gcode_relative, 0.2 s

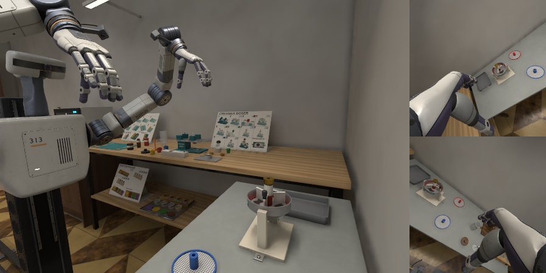R 559 -73 421, 0 0 -100, 100 0 0, 96, tips 15 -12 123, 21 106 124, 4 106 125, -13 107 122, -28 104 102. L 542 310 472, 0 0 -100, -100 0 0, 96, tips 15 12 123, 21 -106 124, 4 -106 125, -13 -107 122, -28 -104 102. Base. Camera 977 -336 393, -51 85 -15, 86 51 -4

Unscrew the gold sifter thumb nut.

M100 (base) 59.4 0.2 -0.1
